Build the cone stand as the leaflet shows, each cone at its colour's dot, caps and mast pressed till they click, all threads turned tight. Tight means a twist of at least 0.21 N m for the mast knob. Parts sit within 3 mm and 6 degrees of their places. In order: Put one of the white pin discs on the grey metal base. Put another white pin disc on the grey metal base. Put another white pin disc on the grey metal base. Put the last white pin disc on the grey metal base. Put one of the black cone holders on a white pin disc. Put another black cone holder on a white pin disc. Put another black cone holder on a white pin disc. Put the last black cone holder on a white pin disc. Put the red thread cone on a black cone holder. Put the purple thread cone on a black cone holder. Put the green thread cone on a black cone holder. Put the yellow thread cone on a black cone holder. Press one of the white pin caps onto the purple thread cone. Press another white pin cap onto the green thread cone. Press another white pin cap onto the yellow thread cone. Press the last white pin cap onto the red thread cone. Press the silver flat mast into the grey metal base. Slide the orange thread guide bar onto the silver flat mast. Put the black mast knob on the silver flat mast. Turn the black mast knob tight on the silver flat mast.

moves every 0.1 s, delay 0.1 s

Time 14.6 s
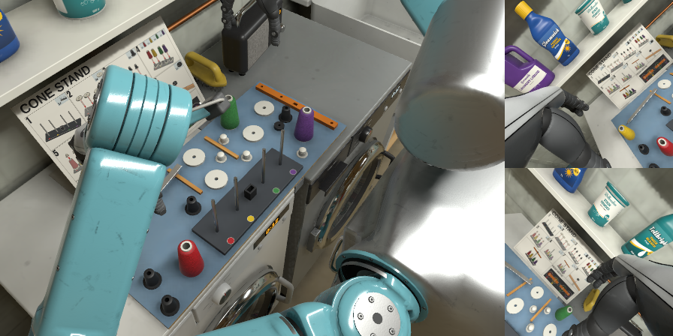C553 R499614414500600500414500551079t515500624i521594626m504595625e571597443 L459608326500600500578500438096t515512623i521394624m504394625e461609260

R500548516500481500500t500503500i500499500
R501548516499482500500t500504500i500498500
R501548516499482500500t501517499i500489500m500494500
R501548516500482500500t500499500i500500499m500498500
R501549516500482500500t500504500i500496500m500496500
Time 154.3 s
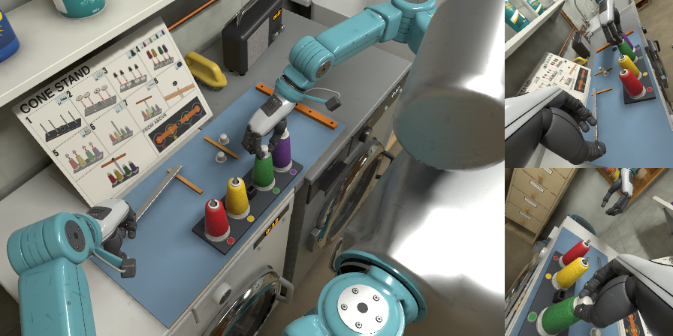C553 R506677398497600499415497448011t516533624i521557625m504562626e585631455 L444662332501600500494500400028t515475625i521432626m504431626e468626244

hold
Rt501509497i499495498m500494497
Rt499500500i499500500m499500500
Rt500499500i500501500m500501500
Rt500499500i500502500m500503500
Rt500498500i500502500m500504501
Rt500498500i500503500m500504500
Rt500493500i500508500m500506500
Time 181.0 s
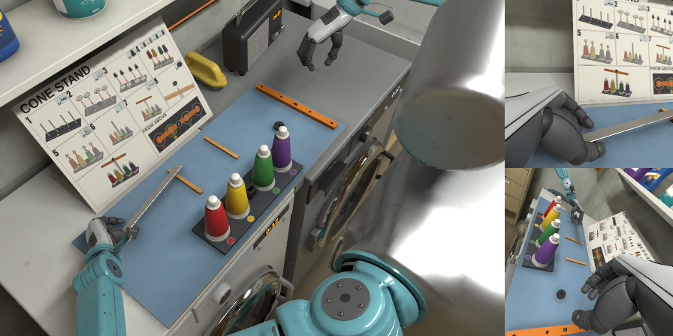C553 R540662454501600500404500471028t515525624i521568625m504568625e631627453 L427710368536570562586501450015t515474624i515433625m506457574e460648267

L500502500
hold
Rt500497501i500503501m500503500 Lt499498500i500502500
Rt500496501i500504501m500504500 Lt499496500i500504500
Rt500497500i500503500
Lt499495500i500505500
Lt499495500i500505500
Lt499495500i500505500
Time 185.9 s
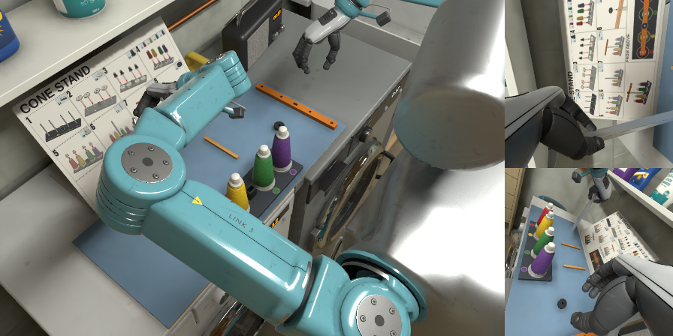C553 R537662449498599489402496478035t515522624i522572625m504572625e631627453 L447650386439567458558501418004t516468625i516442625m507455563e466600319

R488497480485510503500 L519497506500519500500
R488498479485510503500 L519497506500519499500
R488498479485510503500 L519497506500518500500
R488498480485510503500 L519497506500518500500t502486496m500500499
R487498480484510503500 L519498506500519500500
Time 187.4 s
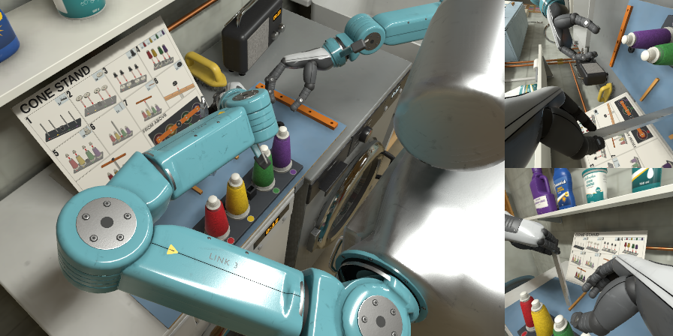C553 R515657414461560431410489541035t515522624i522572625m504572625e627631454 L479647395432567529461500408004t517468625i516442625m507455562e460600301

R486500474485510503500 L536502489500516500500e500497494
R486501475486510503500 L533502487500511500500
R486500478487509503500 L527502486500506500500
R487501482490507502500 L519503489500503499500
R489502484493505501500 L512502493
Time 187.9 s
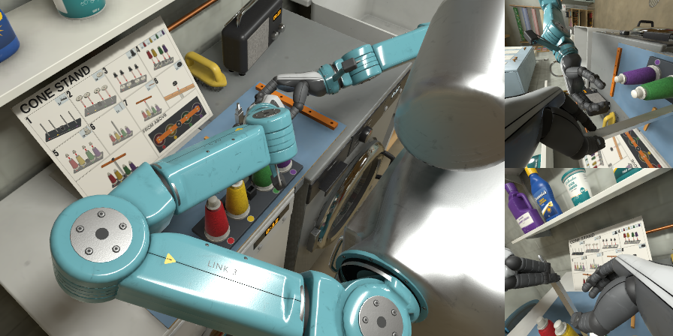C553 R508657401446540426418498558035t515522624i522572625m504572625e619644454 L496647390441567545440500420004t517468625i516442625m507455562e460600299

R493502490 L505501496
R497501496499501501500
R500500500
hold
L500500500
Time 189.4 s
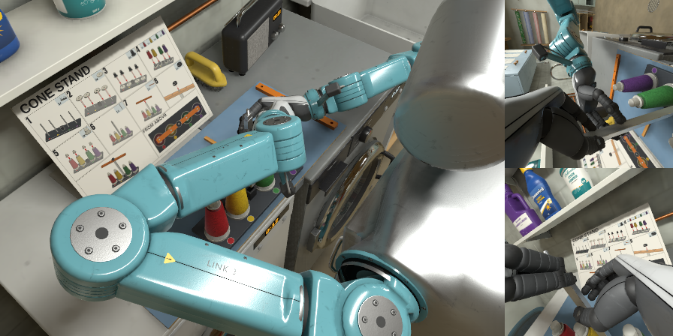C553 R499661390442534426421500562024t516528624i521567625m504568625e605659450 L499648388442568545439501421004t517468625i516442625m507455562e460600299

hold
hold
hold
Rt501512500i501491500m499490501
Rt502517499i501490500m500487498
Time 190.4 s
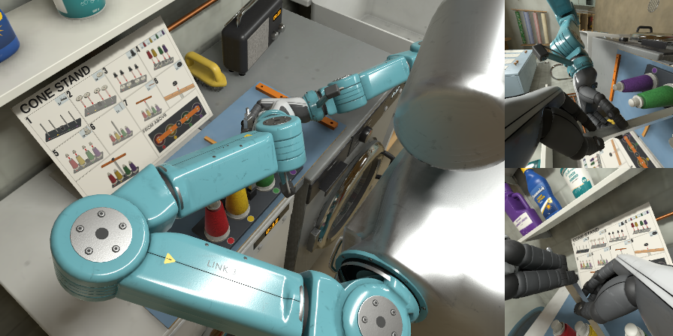C553 R499661389442534426421500562005t517536625i521556625m505555624e605658450 L499648388442568545439501421005t516468625i516443625m507455562e460600299

R500500500t501531488m500484490
Rt500532487m502484489
Rt500533486m503484489
hold
Lt503484495i502511496
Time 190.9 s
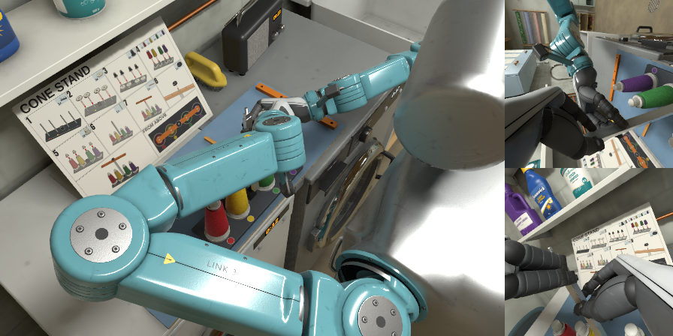C553 R499661389442534426421500561003t517535626i521555625m503553623e605658450 L499648388442568546439501421005t515469625i516443625m507455562e460600299

hold
Lt501492498i501506498
Lt499500500i499500500
Lt500501500i500499500
Lt500501500i500498500
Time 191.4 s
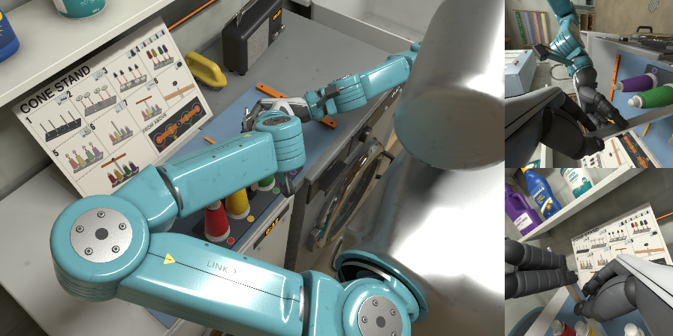C553 R499661389442534426421500561003t517536626i521555625m504553623e605658450 L499648388442568546439501421006t515470625i516442625m507455562e460600299

Lt500501500i500498500
Lt500502500i499497500
Lt500506499i499492500m500501504
hold
Lt500502499m500501508
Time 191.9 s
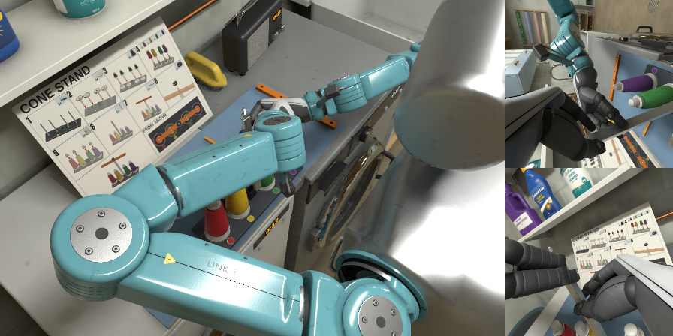C553 R499661389442534426421500562003t517536626i521556625m504553623e605658450 L499648388442568546439501421012t515473625i515438625m507455563e460600299

Lm500500505
L502497498t500498500i500499500
L506492494m499500502
L505485488499499498500m499500502
L499480480498497496500m500500502
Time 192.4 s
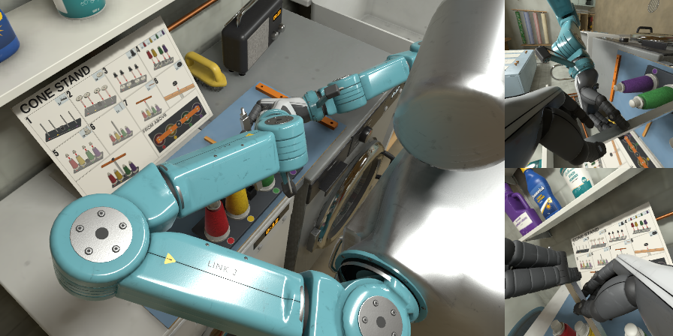C553 R498661389442534426421500562003t517536626i521556625m504553623e605658450 L500647387442568545439501421016t515475625i515432625m507456570e460599298

L487479475497495493500m500500502
L474483473496493490500m500500502
L467488474495491488500m500500502e501505451
L466493475495490487500e503508455
L467500476495490487500e503512460
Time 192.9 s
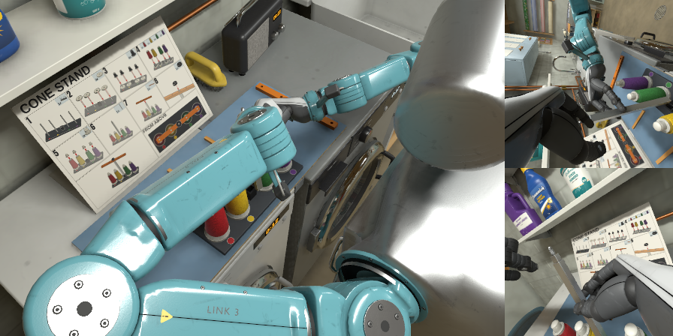C553 R498661389442534426421500561003t517536626i521556625m504553623e605658450 L492638374448578536448504415015t515475625i515432625m506457573e460597279

L466507476495491487500
L467516477495491487500
L469525478496492489500
L472529480496493491500
L477529482497494492500
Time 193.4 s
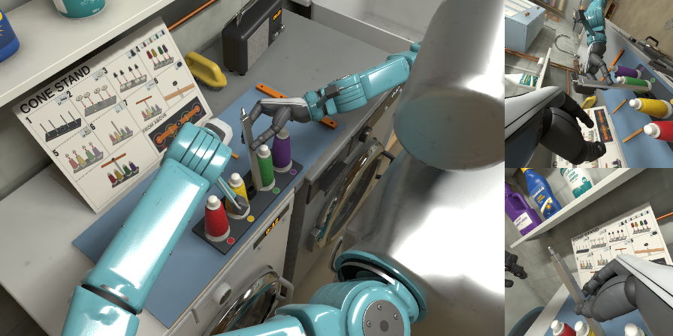C553 R499661389442534426421500562003t517536626i521556625m504553623e605659450 L475644361463590522463507407015t515475625i515432625m506457574e462607261

L482525486497495494500
L487520490498497496500
L491513494499498498500
hold
hold
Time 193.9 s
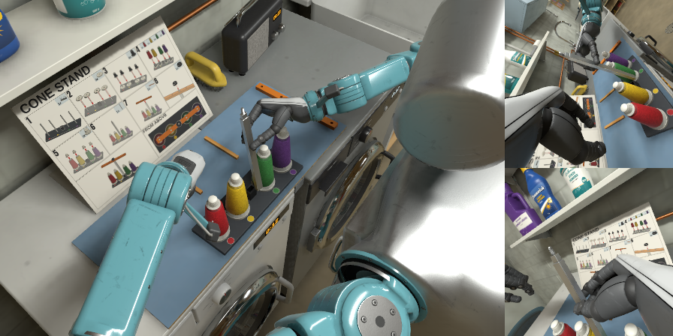C553 R499661389442534426421500562003t517536626i521556625m504553623e605659450 L467656355471594516471507405015t515475625i515432625m506457574e463615254

hold
hold
hold
R500501501501497502500
R499502502501494505500
R499503503501493506500
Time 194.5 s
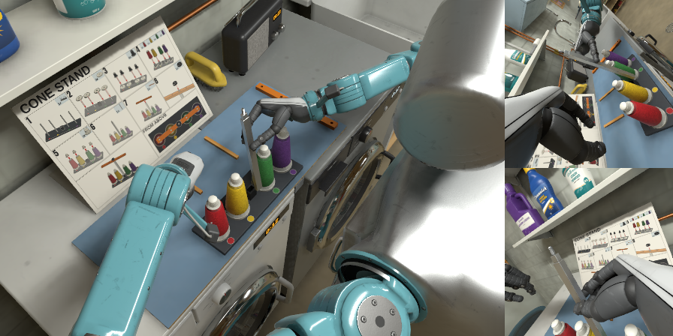C553 R498661389444534425419498559003t517536626i521556626m504553623e605658450 L466656354471594515471506404015t515475625i515432625m506457574e463615253

R499503502501493506500
R499502502502493506500
R499502502501494506500
R500502501501496504500
R500503500
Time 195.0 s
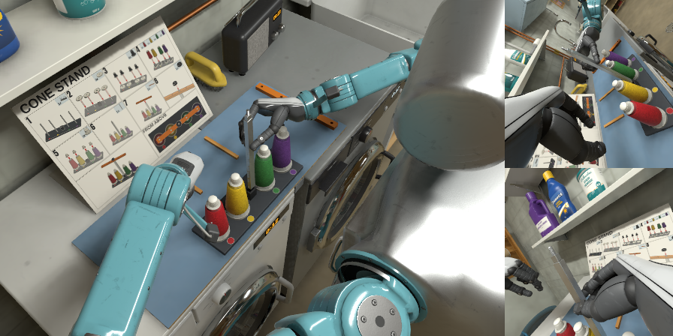C553 R498662390449530419414488549003t517536626i521556626m504553623e607657451 L466656354471594515471506404015t515475625i515432625m506457574e463615254

R500502500
hold
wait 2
R499501500
hold
R499502499
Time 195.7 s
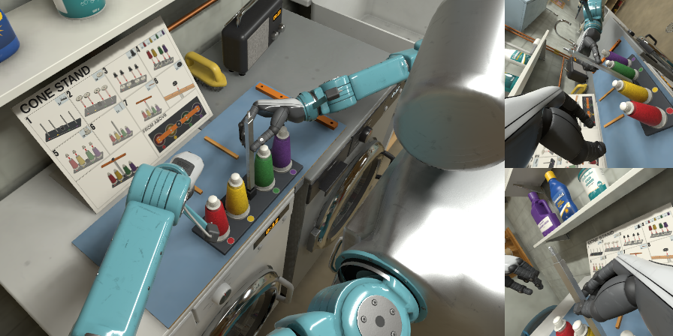C553 R498663390450530419414487549003t517536626i521556626m504553623e607657451 L466656354471594515471506404015t515475625i515432625m506457574e463615254

R500503499
R500503500
R500503500
R500504500
R500504500
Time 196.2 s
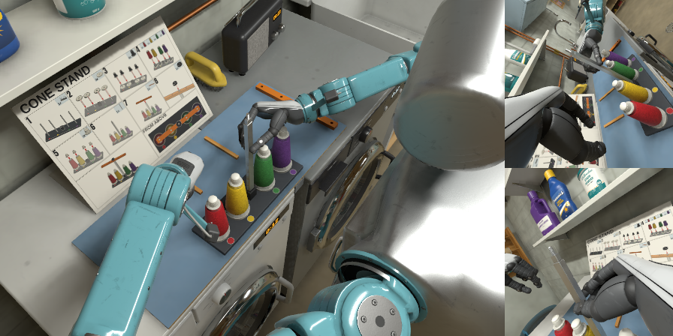C553 R498665390450530419414487549003t517536626i521556626m504553623e607658450 L466656354471594515471506404015t515475625i515432625m506457574e463615254

hold
R500501500
hold
hold
hold
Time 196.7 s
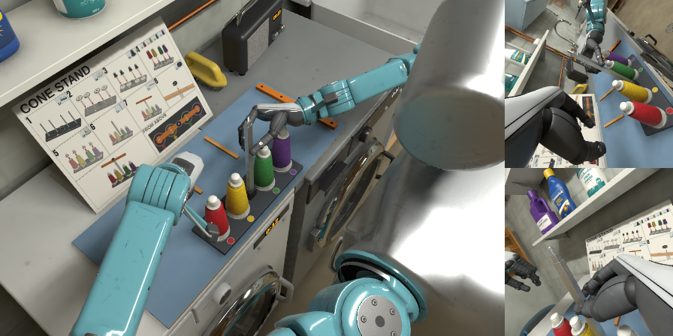C553 R498666390450530419414487549003t517536626i521556626m504553623e607659450 L466656354471594515471506404015t515475625i515432625m506457574e463615254

R500503500
R501506500500499501500
R501509500
R501511501500499500500
R500510500500498500500
R500509500
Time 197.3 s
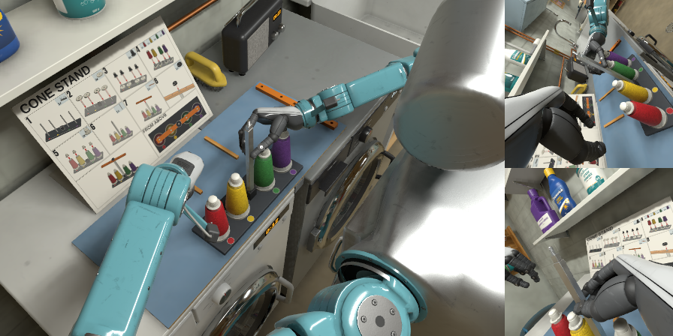C553 R498669390451529418413486547003t517536626i521556626m504553623e608660449 L467656354471594515471506404015t515475625i515432625m506457574e463615254

R500510500
R501511500
R500513501500500500500
R500514502
hold
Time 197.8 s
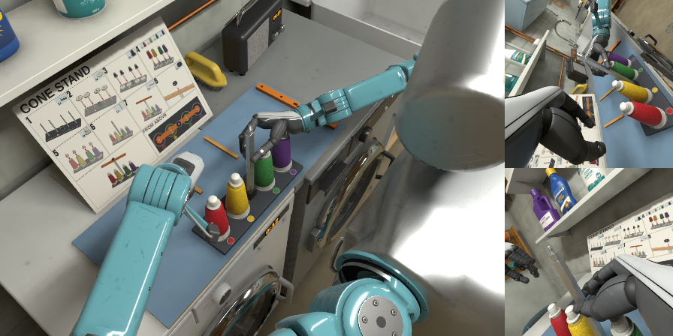C553 R498672390452528417412485546003t519537626i521556626m504553623e608662448 L467656354471594515471506405015t515475625i515432625m506457574e463615254

R499511500
R499504500
R499498500
R499495500
R500494500
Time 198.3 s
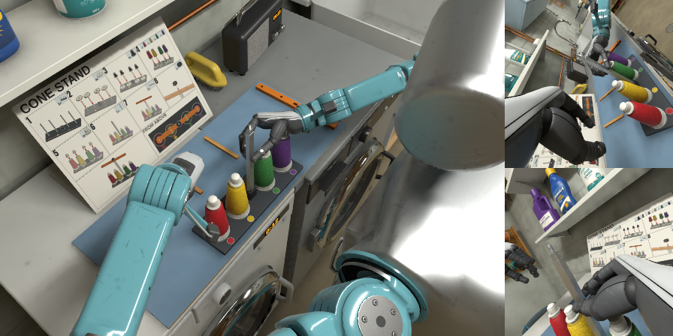C553 R498672390452529417412485546003t520537626i521556626m504553623e608662448 L467656354471594515471506404015t515475625i515432625m506457574e463615254

hold
hold
Rt496506498i499491497m500498499 L495501495499499498500
R500495501t499502499i500497499m500499500 L489503489498497495500
R504495508500501499500t501500500i500501500m500501500 L482505482497495492500
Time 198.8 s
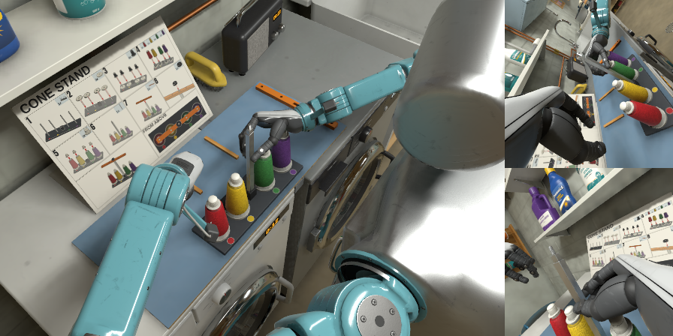C553 R498672390452529417412486546004t517536626i521556626m504553623e608661449 L466656354471595515472506404015t515475625i515432625m506457574e463615253

R509496516500503497500t503501500i500502500m500502500 L477506478497493491500
R512497524501507493500t502501500i500503500m500502500 L472506473496492489500
R512498528501510490500t501499499i500503500m500503500 L469507471495491488500
R512499528501513488500t499493499i500508500m500510501e518479506 L470507472495492488500e506503490
R511500528502514487500t498489499i500512500m500516502 L475506476496493490500e505501493
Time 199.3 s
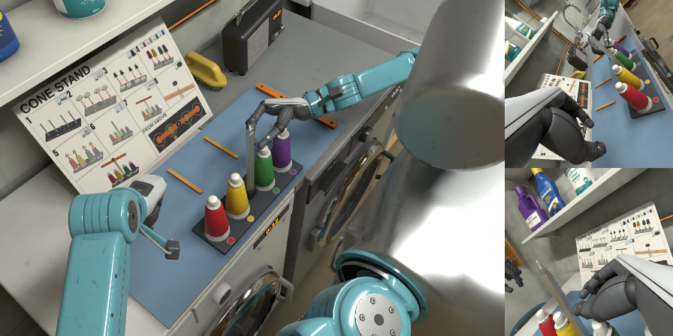C553 R502669399447534422416493554008t518534626i521559626m504555623e615654451 L454659342487599506485504401015t515474625i515432625m506457574e467619246

R510500527502514487500t497490499 L480504481497494493500
R510501525502514487500t498494499m500507501 L485504486497496495500
R509502523502514487500 L492502493498498497500
R508501523502514487500t499500500 L497501498
R507501523502515486500 L500500500
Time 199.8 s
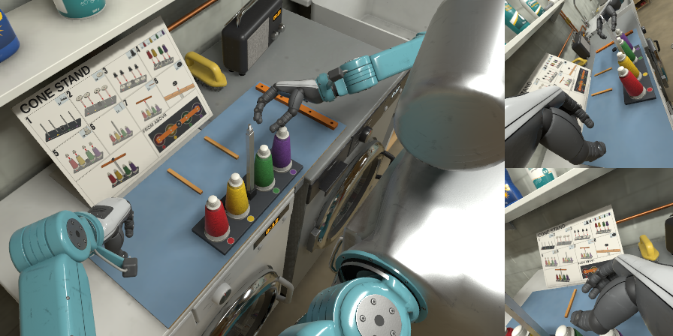C553 R508670413439549438432509573032t516523624i521570626m504571625e621645453 L445662332500600500494500400015t515474625i515432625m506457574e469620244

R507501522502515486500
R506501520501514487500
R506502520501514487500
R505502521502514486500
R505502521502514486500
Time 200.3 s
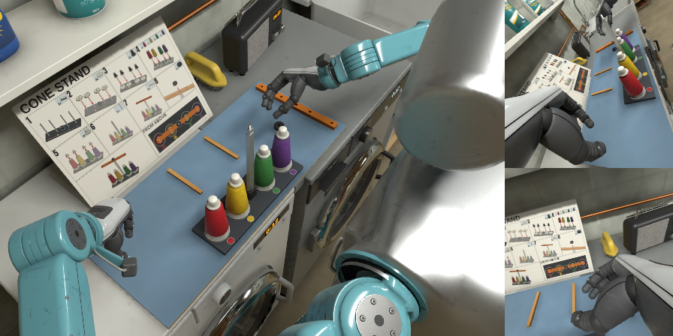C553 R511671425439565455458521588032t515523625i521571626m504571625e618642455 L445662332500600500494500400015t515474625i515432625m506457574e468620244

R505502521502514487500
R505503521502514487500
R505504521502515486500
R505505521502515486500
R505505522502514487500e480494501
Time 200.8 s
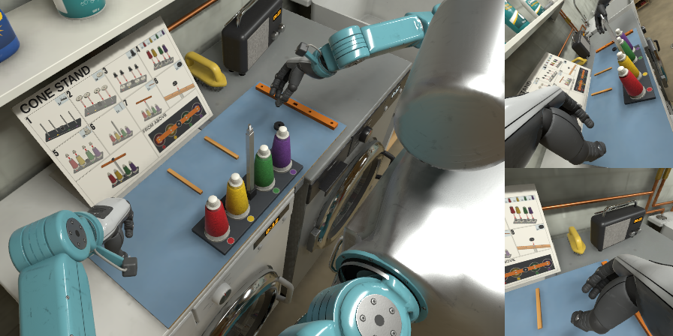C553 R515673437447580472487525596032t515523625i521571626m504571625e609640456 L445662332500600500494500400015t515474625i515432625m506457574e469620244

R505506522502514487500e481494501
R505507522502514486500
R505508522502514486500
R505509523502514487500
R505511524502515487500
